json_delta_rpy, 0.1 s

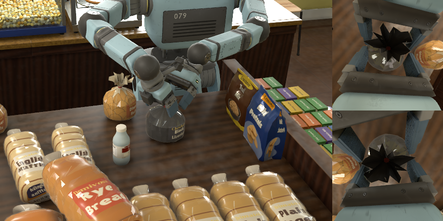R 765 -345 118, -22 36 -91, 86 51 -1, 88. L 740 -303 122, 39 -64 -67, -86 -52 0, 88. Camera 2099 -785 941, -81 28 -51, 30 95 4

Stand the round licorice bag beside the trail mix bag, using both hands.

{"right": {"position": {"x": 0.0, "y": -0.1, "z": -0.4}, "rotation": {"roll": 0.2, "pitch": -0.1, "yaw": 0.0}, "grip": 0.90}, "left": {"grip": 0.90}}
